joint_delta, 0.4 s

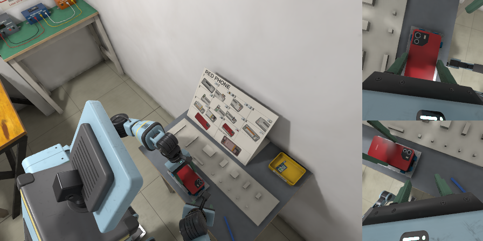R joints 120 71 -78 141 -102 72 37, 439 -225 85, 42 28 -86, 57 -82 1, 60. L joints 106 15 -70 99 -99 78 -11, 486 -76 43, 0 -50 -87, -100 0 0, 74. Torso joints 296. Base. Camera 320 -391 1025, 29 48 -83, 75 -65 -11

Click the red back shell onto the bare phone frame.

L496501497505495497503490 B500500500
